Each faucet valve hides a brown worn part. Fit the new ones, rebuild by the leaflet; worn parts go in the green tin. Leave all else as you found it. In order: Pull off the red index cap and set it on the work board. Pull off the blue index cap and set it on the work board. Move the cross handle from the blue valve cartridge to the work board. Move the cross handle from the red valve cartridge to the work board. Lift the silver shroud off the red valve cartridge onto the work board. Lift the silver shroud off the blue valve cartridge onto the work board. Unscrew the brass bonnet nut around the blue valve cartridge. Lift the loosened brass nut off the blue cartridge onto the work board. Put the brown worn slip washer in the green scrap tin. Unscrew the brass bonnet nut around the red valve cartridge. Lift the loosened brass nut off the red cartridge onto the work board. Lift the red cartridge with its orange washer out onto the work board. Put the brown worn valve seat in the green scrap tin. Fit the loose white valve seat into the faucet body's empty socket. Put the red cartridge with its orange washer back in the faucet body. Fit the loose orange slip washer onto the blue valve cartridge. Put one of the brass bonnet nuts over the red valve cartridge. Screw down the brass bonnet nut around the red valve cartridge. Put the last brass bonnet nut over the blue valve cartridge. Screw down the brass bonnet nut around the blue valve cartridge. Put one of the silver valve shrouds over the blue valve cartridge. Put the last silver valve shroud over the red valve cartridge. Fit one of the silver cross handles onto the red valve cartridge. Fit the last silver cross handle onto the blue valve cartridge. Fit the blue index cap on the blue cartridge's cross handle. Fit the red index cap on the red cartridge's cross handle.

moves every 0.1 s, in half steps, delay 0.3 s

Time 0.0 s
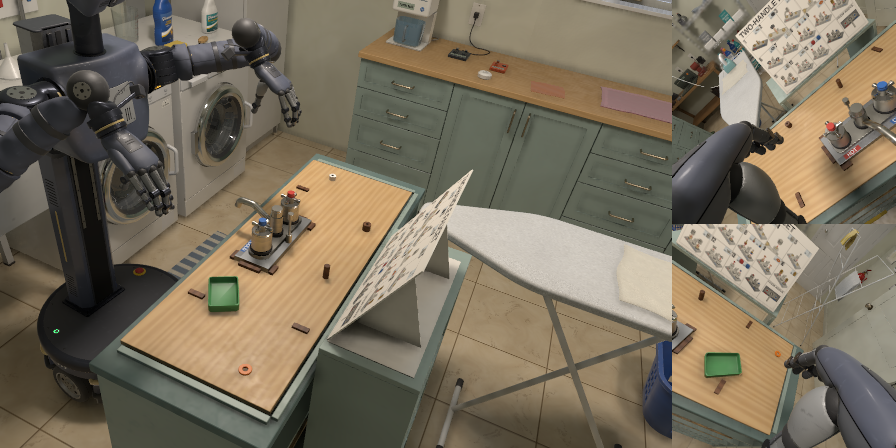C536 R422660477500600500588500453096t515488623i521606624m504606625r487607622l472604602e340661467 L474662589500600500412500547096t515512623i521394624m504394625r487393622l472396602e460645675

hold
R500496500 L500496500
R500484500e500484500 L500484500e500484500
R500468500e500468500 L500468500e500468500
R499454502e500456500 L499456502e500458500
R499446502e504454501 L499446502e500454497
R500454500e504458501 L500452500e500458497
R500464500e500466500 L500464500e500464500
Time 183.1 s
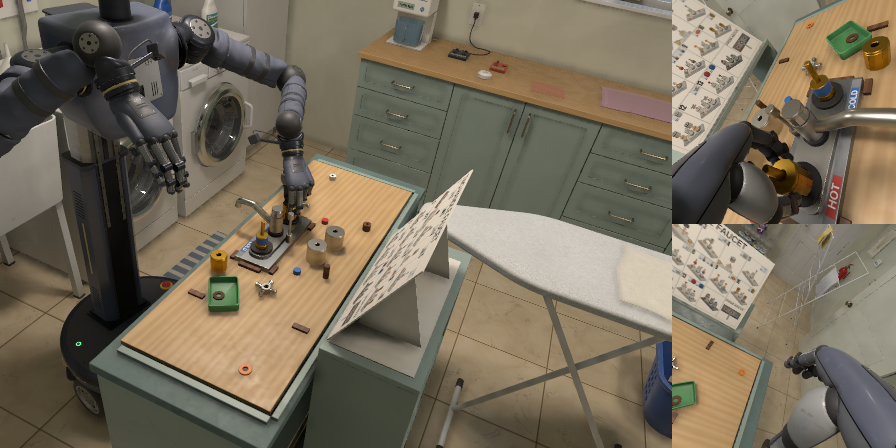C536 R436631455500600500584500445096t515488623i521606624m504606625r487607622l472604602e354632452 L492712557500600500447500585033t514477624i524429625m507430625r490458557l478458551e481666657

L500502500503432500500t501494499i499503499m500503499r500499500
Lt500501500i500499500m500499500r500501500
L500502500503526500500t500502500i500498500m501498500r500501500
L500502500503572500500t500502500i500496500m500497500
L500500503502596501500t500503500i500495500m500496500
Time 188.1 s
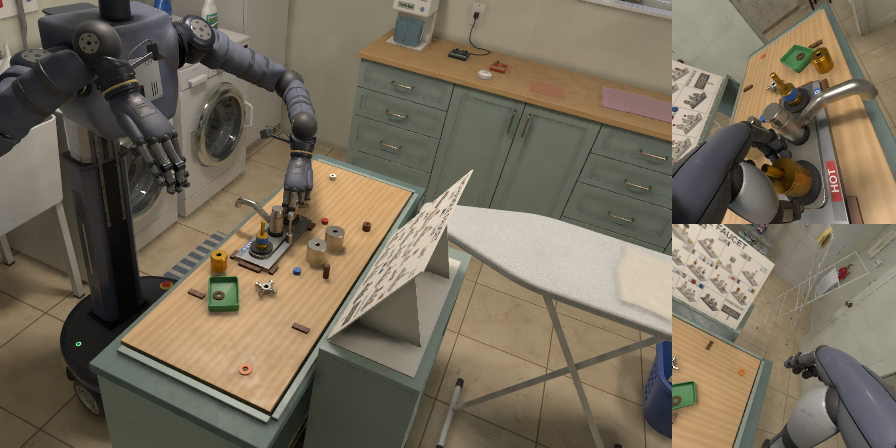C536 R436631455500600500584500445096t515488623i521606624m504606625r487607622l472604602e354632452 L492712557501600501511498599045t515483624i524424625m506424625r490460561l478460555e481666657

L500500497499600502500t500497500i500503500m500504500
L498498499502572501500t500495500i500505500m500505500
L500498500502540501500t500495500m500505500
Lt500496500i500505500m500505500
L499500502501504498500t500501500i499500500m500502500
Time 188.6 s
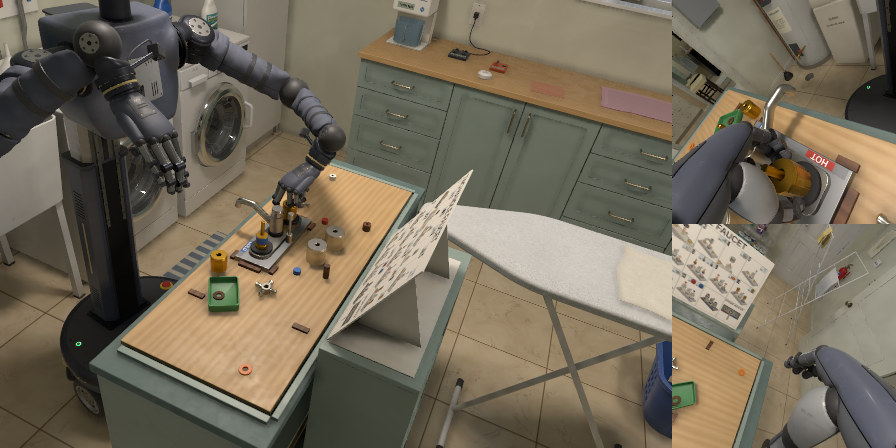C536 R436631455500600500584500445096t515488623i521606624m504606625r487607622l472604602e354632452 L492712557500600499585500552044t515483624i524424625m507424625r490460566l479461559e486666639

Lt500494499i499503500m500504499r500500499
Lt501485497i499507499m500507498r500500497l501499498
L502500501500496500500
L502500501500460500500t501484496i500508498m499508497r500500497l501500497
L499502502500418500500m499509497r500500497l500500498e488504577
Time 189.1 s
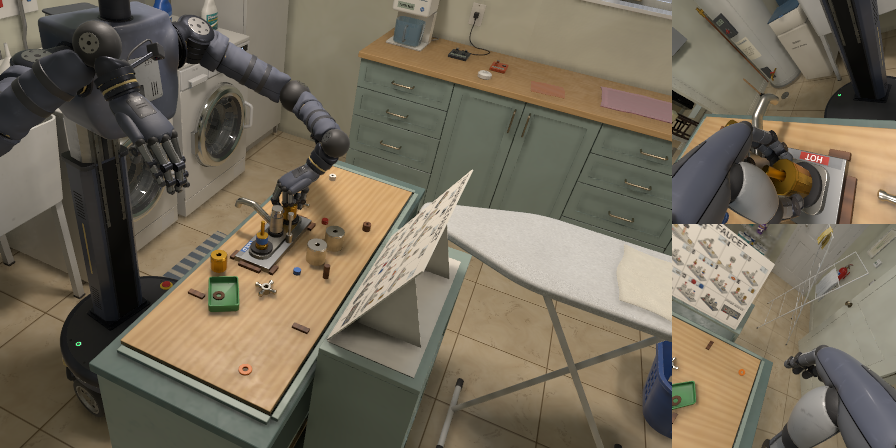C536 R436631455500600500584500445096t515488623i521606624m504606625r487607622l472604602e354632452 L492712556500600500593500536036t515479624i523428625m507428626r490460566l479461559e487665634

L500500503500396500500t501482496i499509498m500509497r500500497l500500498
L500500503500390500500t502480495i498510498m500510497r500500497l500500498
L500500500498392499500t504479495i498511498m500511497r500500497l500499498
L500500500498398499500l500499498e469520557
L500500500498402499500r500499497l500499498e458552531
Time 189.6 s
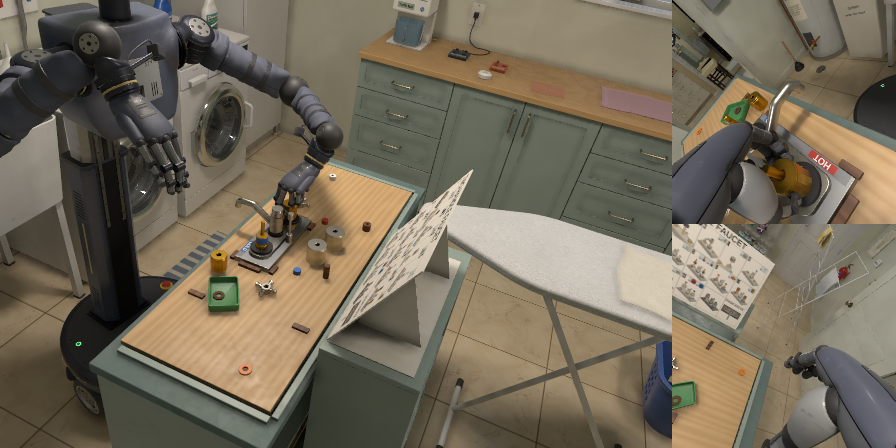C536 R436631455500600500584500445096t515488623i521606624m504606625r487607622l472604602e354632452 L492712557500600501566499575033t514477624i524429625m506429625r490460561l479461556e485665646

L500502500500400500500l500499498
L500502500500396500500e468552493
L500502500501394498500r499499499l500499499
L500502500501390498500
L500502500501390498500
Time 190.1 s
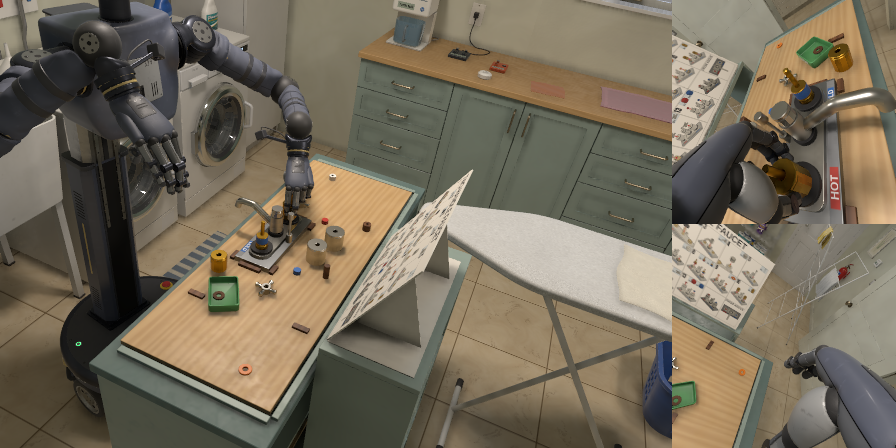C536 R436631455500600500584500445096t515488623i521606624m504606625r487607622l472604602e354632452 L492712557499600500469500595033t515477624i524429626m506430625r490459557l478459552e475675658

L500502500501412498500t501489498i499505499m500505499
L500502500503450500500t499500500i500499500m500499500r501500500
L500502500503504500500t500501500i500498500m500498500
L500502500503558500500t501502500i500497500m500497500
L502502501502592501500t501503500i500496500m500497500
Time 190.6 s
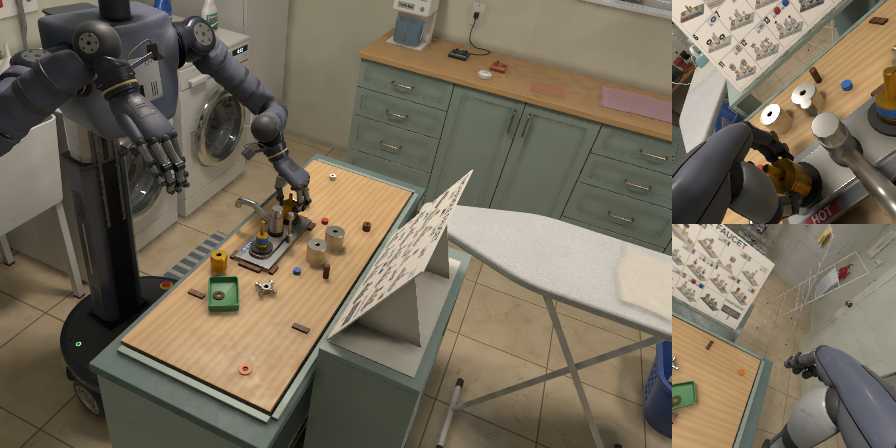C536 R436631455500600500584500445096t515488623i521606624m504606625r487607622l472604602e354632452 L492712557500600499407500537034t514478624i524429626m506429626r490458557l478458551e470688643

L500500503500602500500t500504500i500495500m500496500r500501502l500501502
L502498501499602502500r500503503l500502504
L500498500499602502500r499501506l500501503
L501498498499600502500i499500500l501502503
L500500500499598502500r500500503l501502503
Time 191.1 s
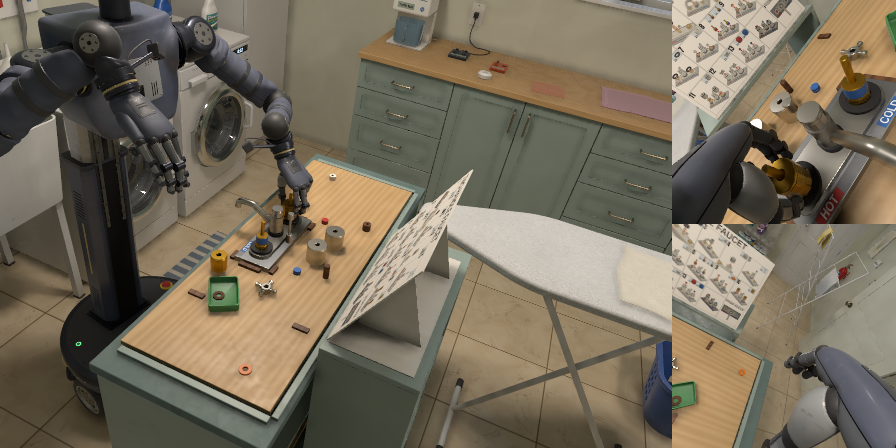C536 R436631455500600500584500445096t515488623i521606624m504606625r487607622l472604602e354632452 L492712557500600501446499584044t515482624i524424626m506424626r491459558l478459552e474677657

L502498501499598502500r500500502l501501503
L500498500499602502500r500500502
L500498497499604502500r500500502l500500502
L500500497499604502500r500500502
L498500499499590502500t501495500i500505500m501506500l500500501
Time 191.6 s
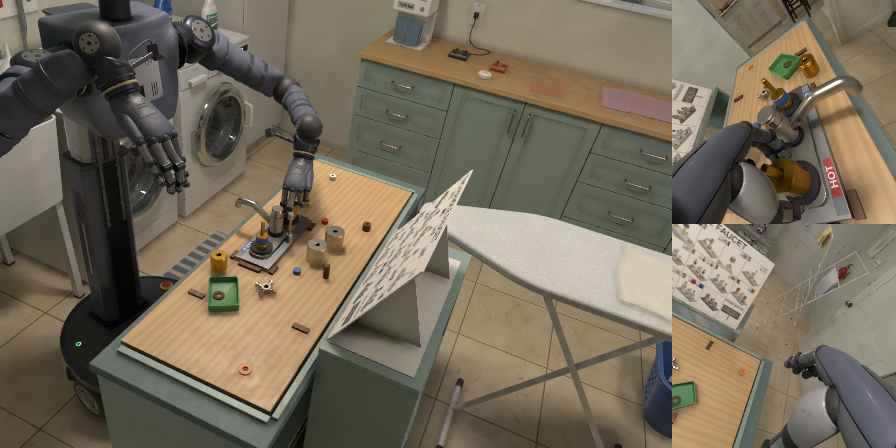C536 R436631455500600500584500445096t515488623i521606624m504606625r487607622l472604602e354632452 L492712557501600501533499594046t514484624i523423626m506423626r490460564l479461557e481670652

L498498499499558502500r500499501
L500498500502530501500t500495500i500505500m500506500
Lt500499500i500506500m500505500
Lt500495499i500503499m500503498
Lt501487497i500506498m500507497r500500497l500499498
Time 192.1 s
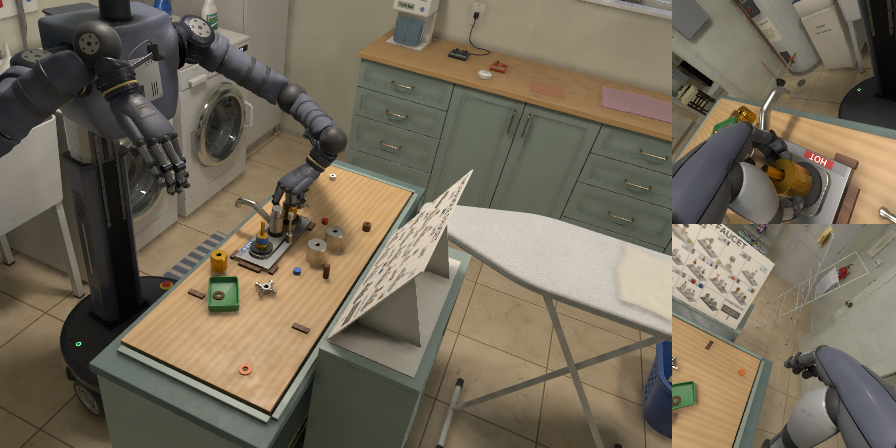C536 R436631455500600500584500445096t515488623i521606624m504606625r487607622l472604602e354632452 L492712556500600499588501548038t515480624i523427626m507428626r490460566l479461559e485669636

Lt501479495i499509498m499510496l501500497
L500500503500484500500t501481495i499509498r500500497l501499497
L499500502501448498500t500487498i499506499m500507498r500500497l501499497
L500500500500416497500r500500497
L502500501498402499500t501486497i499507498m500508497r500500497l500500498
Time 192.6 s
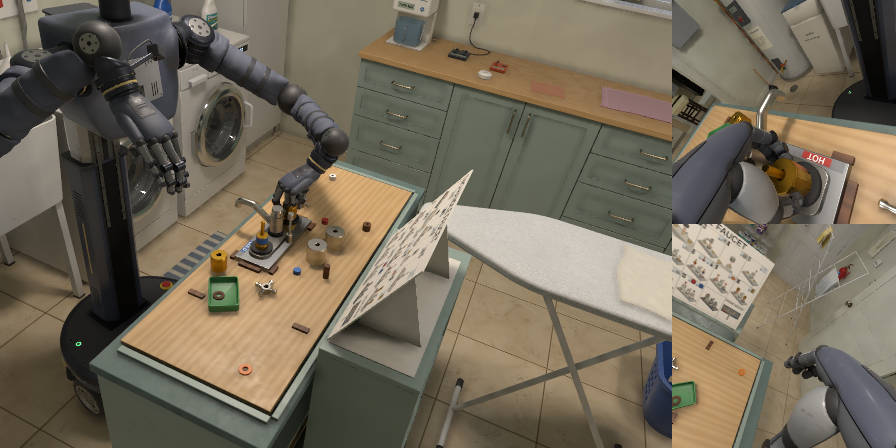C536 R436631455500600500584500445096t515488623i521606624m504606625r487607622l472604602e354632452 L492712557499600500587500549034t515478624i524430625m506429625r490460563l479461557e485669637

L502500501498400499500t502483496i499508498m500509497r500500497l500500498
L502500501500402500500t502481495i499509498m499510497l500500498
L502500501500404500500m499511497r500499497l500499498
L500500500500404500500
L500500500498404499500t502481495i498510498l500499499
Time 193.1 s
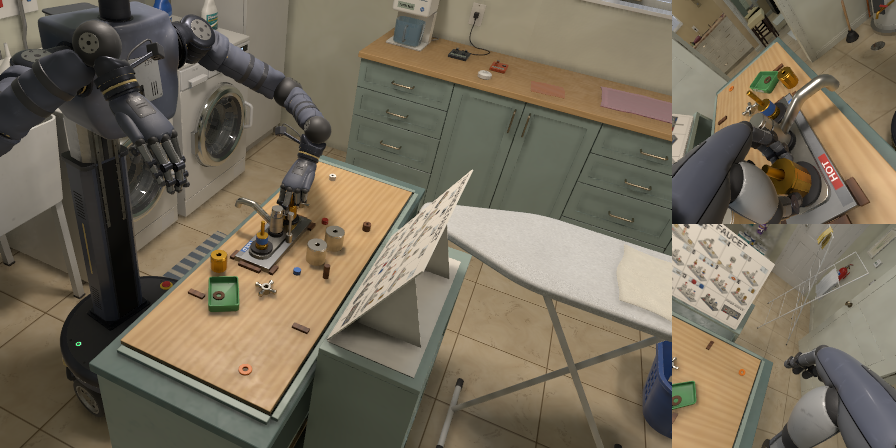C536 R436631455500600500584500445096t515488623i521606624m504606625r487607622l472604602e354632452 L492712557500600501522499598034t515478624i524430625m507429625r490460559l479460553e480670655

L500500500498402499500r499499499l500499499
L500500500500400500500
L502500501500400500500
L502500501501408498500t501487497i499507499m500508498
L500500500501440498500t500496499i500502499m500502499
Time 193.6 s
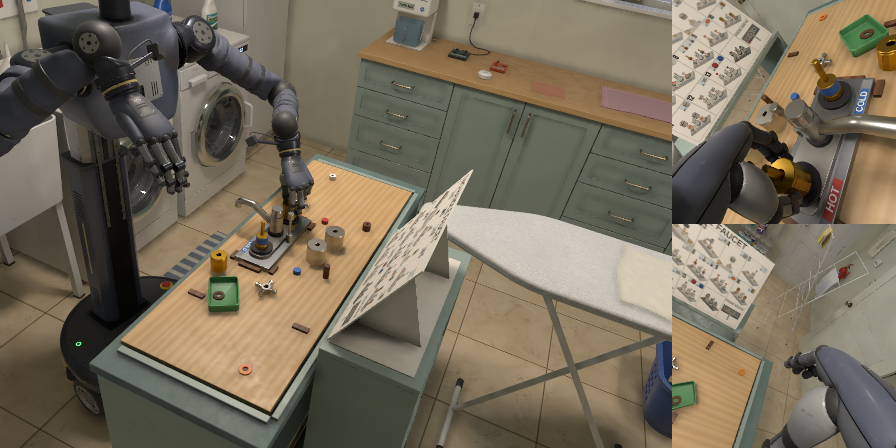C536 R436631455500600500584500445096t515488623i521606624m504606625r487607622l472604602e354632452 L492712557500600500438500579033t515477624i523429625m506429625r490458557l478458551e474678656

L500500500503484500500t499501500i500499500m500499500
L502502501502544501500t500502500i500497500m500497500
L502502501502588501500t500503500i500496500m500496500
L500500503500606500500t500503500i500496500m500496500
L500498500499608502500e530432549
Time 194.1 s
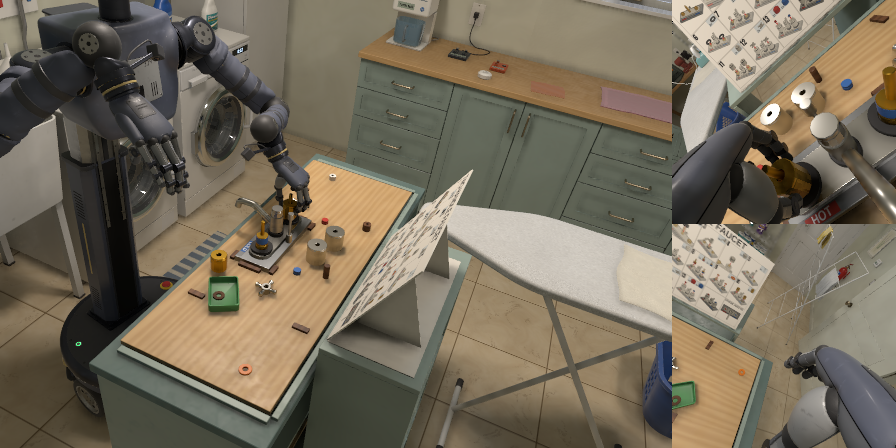C536 R436631455500600500584500445096t515488623i521606624m504606625r487607622l472604602e354632452 L492712556500600501417499556038t515480624i523428625m506427625r490458557l478458551e472683649

L500498500497602500500r500500503l500502504
L503496500496596502500i500499500r500501504l500501503
L501498498498596503500r500501507l501502506
L501498498499598502500l500500503
L498498499499600502500r500501505l500500503
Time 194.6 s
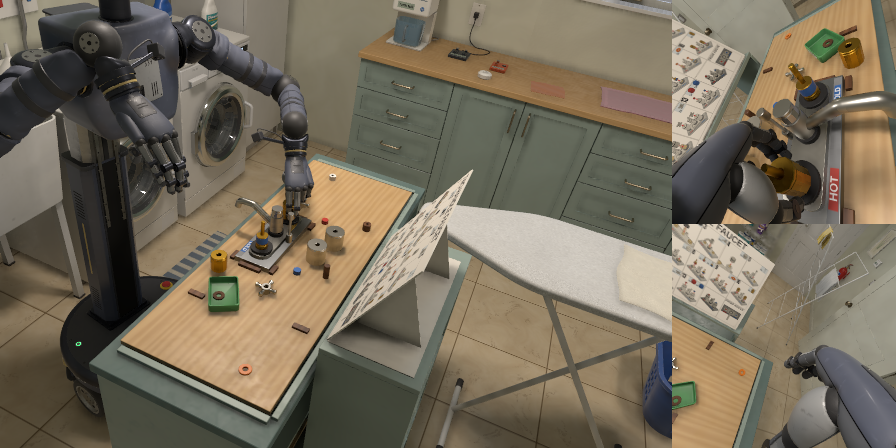C536 R436631455500600500584500445096t515488623i521606624m504606625r487607622l472604602e354632452 L492712557500600501495499600044t515483624i523424625m506424625r490459559l478460554e479669658

L501498498499604502500r500500502l500500502
L500498497499596502500t500495500i500505500m500505500r500500502l501501503
L498498499499564502500l501501502
L500498500500530500500m500505500
L500500503500510500500t500501500i500504500m500505500
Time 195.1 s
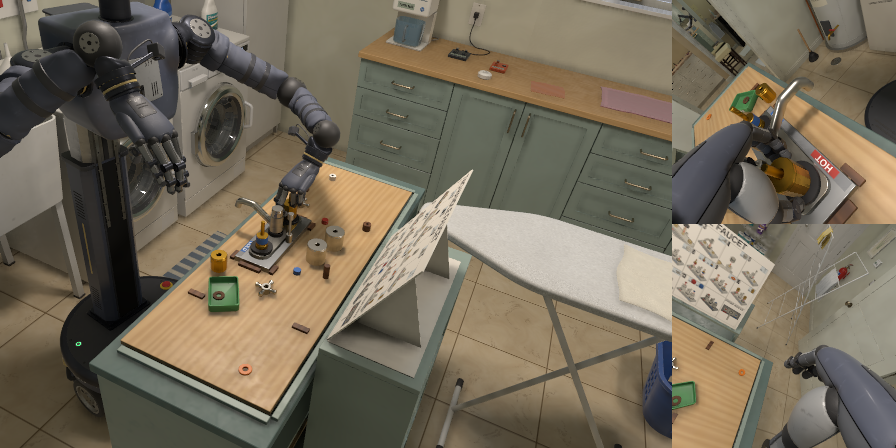C536 R436631455500600500584500445096t515488623i521606624m504606625r487607622l472604602e354632452 L492712557500600500575500566043t515482624i524424625m506424625r490460565l478461559e485668643

Li500505500m501500500
L500500500t500497500i500501500m500502499
Lt501488498i499504499m500506498r500500498l500500498
L502500501501494498500t501484497i499506498m500508497r500500497l501500497
L502500501500480500500
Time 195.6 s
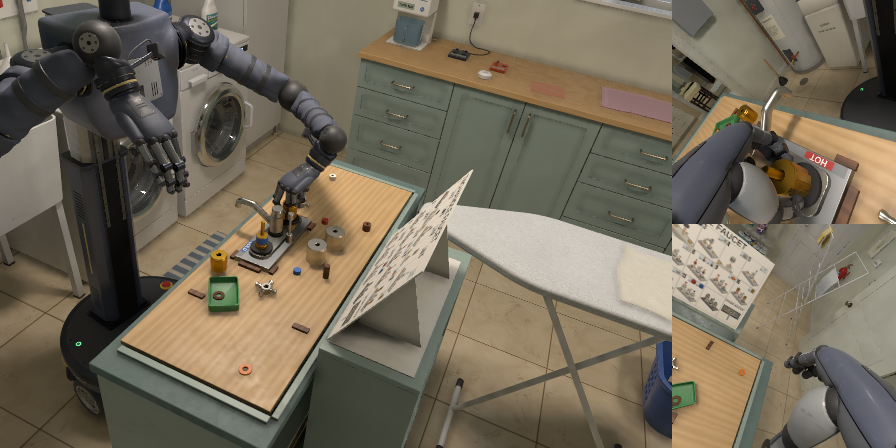C536 R436631455500600500584500445096t515488623i521606624m504606625r487607622l472604602e354632452 L492712556500600500584500555037t515481624i524429626m506428626r490460566l479461560e486667639

L500500500500456500500t501485497i499508498m500509497r500500497l501499497
L500500500500422500500r500500497e486498567
L499500502500398500500l500500498
L499500502500392500500t501483496r500500497l500500498e474506573
L499500502500394500500t502480495i499510498m499511497l500500498e459540549
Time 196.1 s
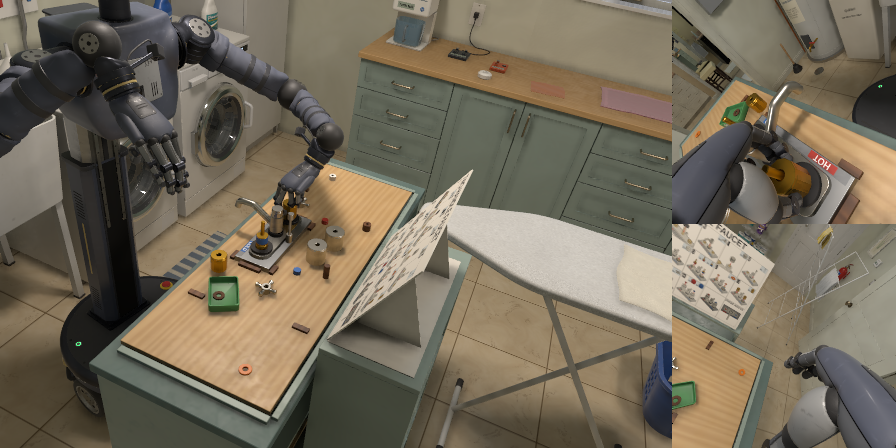C536 R436631455500600500584500445096t515488623i521606624m504606625r487607622l472604602e354632452 L492712556500600501562499579034t515478624i524430625m507429625r490460562l479460555e484668647

L500500500498396499500t503479495m499512497r500499497l500499498e452560526
L500500500498396499500r500499497l500499498
L500502500501392498500
L500502500501390498500m500512496r500499498l500499499
L502502501501388498500
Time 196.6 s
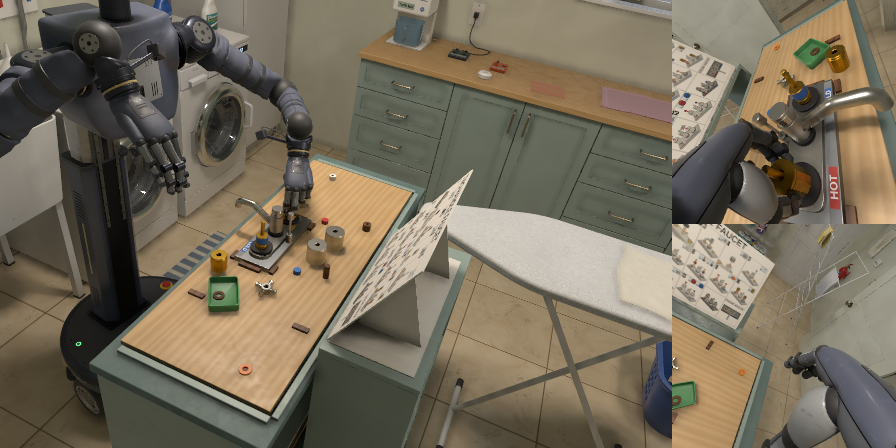C536 R436631455500600500584500445096t515488623i521606624m504606625r487607622l472604602e354632452 L492712556500600500471500596033t514478624i524430625m506429625r490459558l478460552e475676658

L502502501500394500500t502484496i499508498m500509497
L499500502503428500500t500495499i500503499m500503499r500500501
L499502502503474500500t500501500i500499500m500499500r500501501l500501500
L500502500503536500500t500502500i500498500m499498500
L499502502502586501500t500503500i500496500m499497500
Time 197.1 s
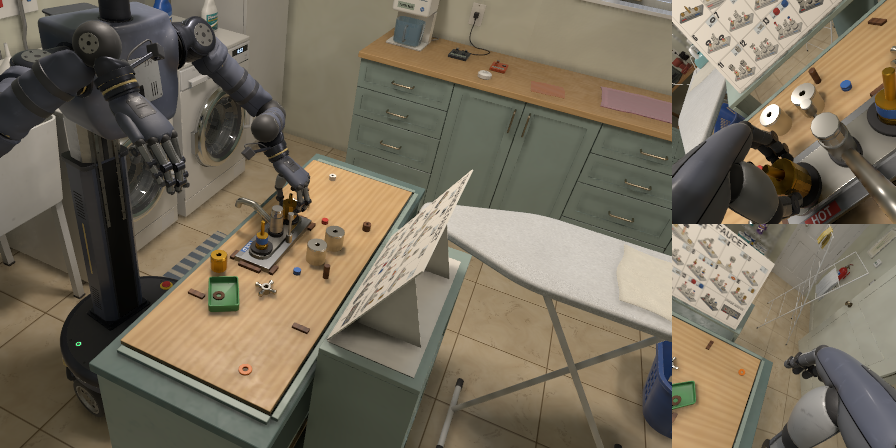C536 R436631455500600500584500445096t515488623i521606624m504606625r487607622l472604602e354632452 L492712556500600499407500537034t515478624i524430625m506429625r490458556l478459551e468690643

L500500503500608500500t500504500i500496500m500496500
L500498503500612500500t500503500i500496500m500496500r500500502l501501503
L500498500499608502500r500501506
L501498498499602502500m500499500l501501506e533446516
L501500498499600502500r500500503
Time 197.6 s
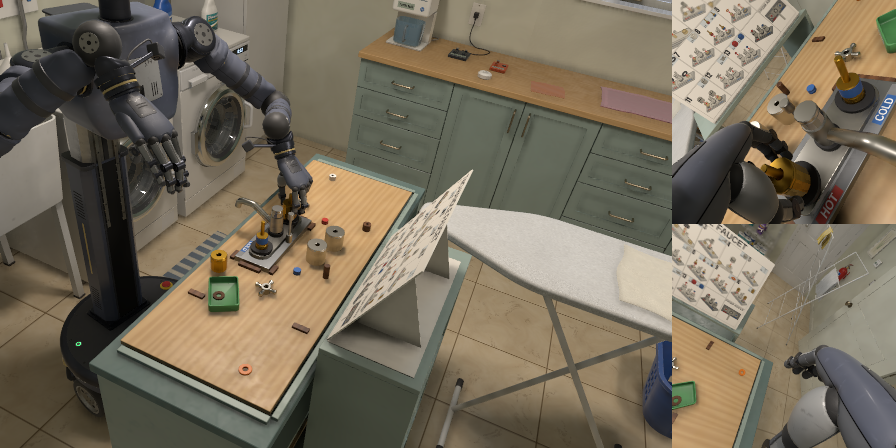C536 R436631455500600500584500445096t515488623i521606624m504606625r487607622l472604602e354632452 L492712557500600501443499582043t515483624i524425625m506425625r490459557l478460551e471683653

L502498501499600502500r500500502
L500498500498604503500r500500502l500500502
L500500500499608502500l500500502
L500498497499592502500t500495500i500505500m500505500r500500502
L500498497499558502500
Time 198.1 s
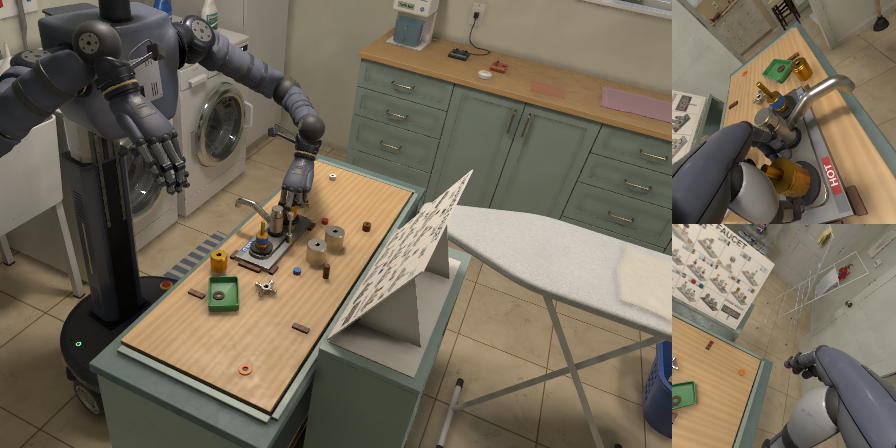C536 R436631455500600500584500445096t515488623i521606624m504606625r487607622l472604602e354632452 L492712557500600501532499595045t515484624i524424625m506423626r490460564l479461558e480671655

L498498499500526500500t500495500m500505500
L499498502500508500500t500496500i500504500m500505500
Lt500501500i499504500m500505500
Lt500499500i499500500m500501499
Lt501491498i499503499m500504498r500499499l500500499
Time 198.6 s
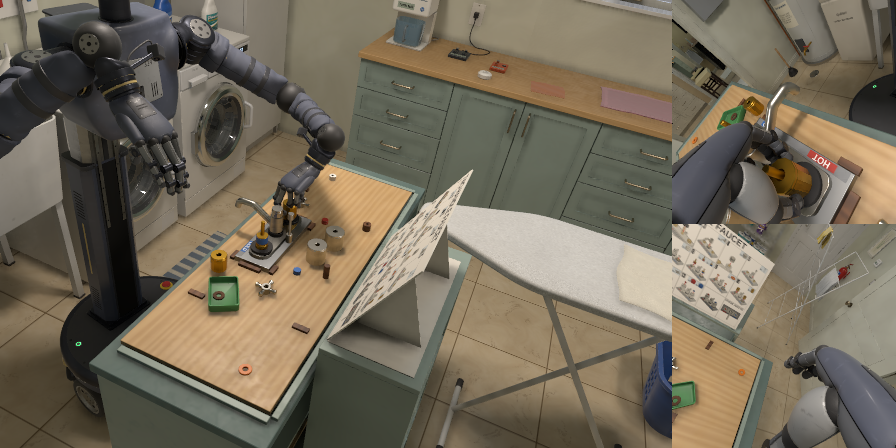C536 R436631455500600500584500445096t515488623i521606624m504606625r487607622l472604602e354632452 L492712556500600500578500563037t515480624i524428625m506428626r490460566l479461560e484670641

L502502501500476500500t502482496i499506499m500508497r500500497l500500497
L500502503500434500500t502477494i499510498m500511496l501500497
L499500502501404498500t502479495r500500497
L499500502500396500500t502479495i499511498m500511497r500500497l501499498
L499500502500396500500l501500498e464526550
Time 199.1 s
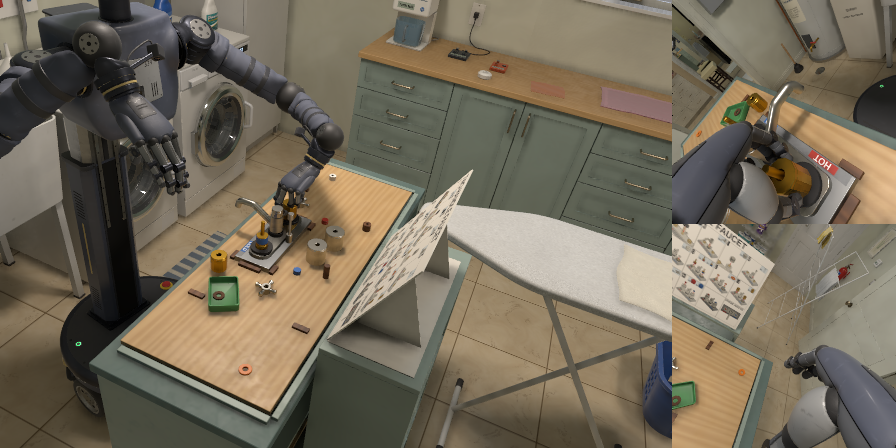C536 R436631455500600500584500445096t515488623i521606624m504606625r487607622l472604602e354632452 L492712556500600500563500578033t515478624i524429625m506429625r490460563l479461557e482671646

L499500502500396500500r500500497l500500498e452554526
L499502502500394500500m500512496r500500497l500500498
L500502500501392498500e462556483
L500502500501392498500t504480495r499499498l500499498
L500502500501390498500
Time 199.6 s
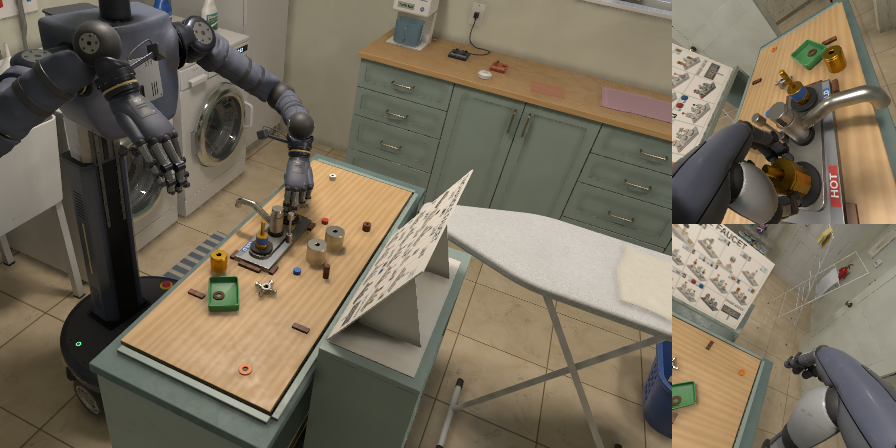C536 R436631455500600500584500445096t515488623i521606624m504606625r487607622l472604602e354632452 L492712557499600500482500598033t514477624i525430625m506429625r491460560l479461554e475676657

L500500500501404498500t502487497i499506498m500507498r500500499
L498500499501442498500t500498500i500501500m500501500r501501501l500501501
L500502500503494500500t499501500i500499500m500499500
L499502502503554500500t500502500i500497500m500497500r500500501
L499502502502596501500t500503500i500496500m500496500
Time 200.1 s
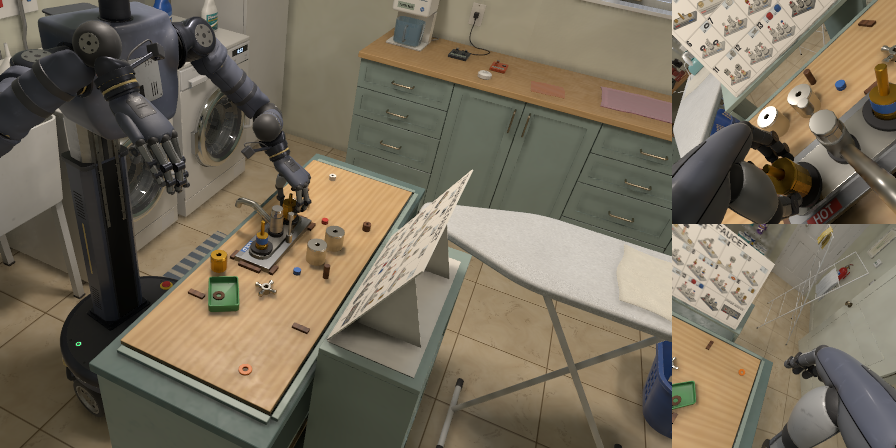C536 R436631455500600500584500445096t515488623i521606624m504606625r487607622l472604602e354632452 L492712556500600499411500545034t513478624i525430625m506429625r491460558l479460552e466692644

L500500503500610500500t500504500i500494500m500495500r500500501l501500501
L502498501499610502500t501503500i499495500r500500502l500500503
L500498500499608502500i499498500m500498500r499499504l500500503e540440521
L501498498499604502500r499499504l500500503
L503498500499604502500t501500500l500500503
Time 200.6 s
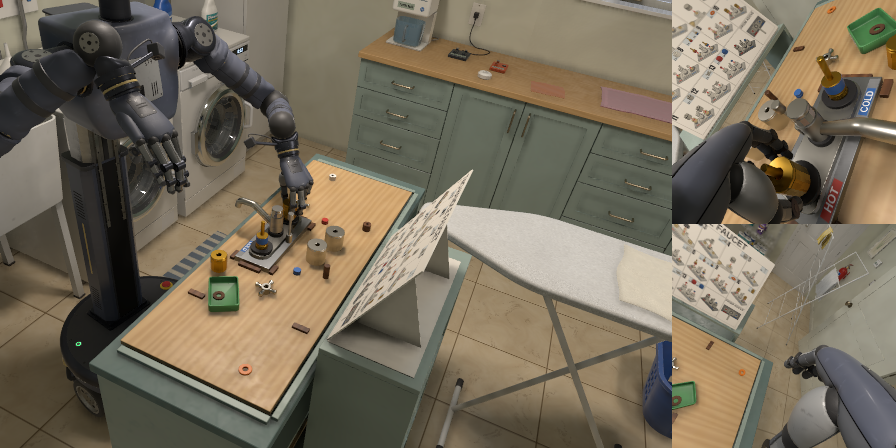C536 R436631455500600500584500445096t515488623i521606624m504606625r487607622l472604602e354632452 L492712557500600502466499594045t514483624i525423625m506423626r491460560l479461554e472680656

L501500498498608503500r500500502
L501498498498610503500r500500502
L498498499499606502500t500496500i500504500m500505500r500500502l501500501
L498498499499576502500t500495500i500505500m500506500
L498498499500540500500i500505500m500506500
